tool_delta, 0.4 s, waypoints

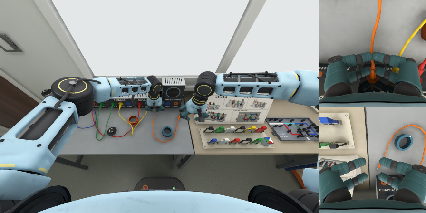R 160 466 291, 0 100 0, -100 0 0, 23, tips 19 -20 109, 19 20 109, -19 20 109, -19 -19 109. L -31 560 407, 0 100 3, -100 0 -1, 0, tips 19 6 106, 19 -5 106, -19 -11 107, -19 11 107. Base. Head 0 52. Camera 592, 0 79 62, 100 0 0

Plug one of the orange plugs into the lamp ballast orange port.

R500499500500501500501t500499500i500500500m500500500r500500500 L497500500500501500527t500516503i500483503m500489502r500510502 B500501500 E499500
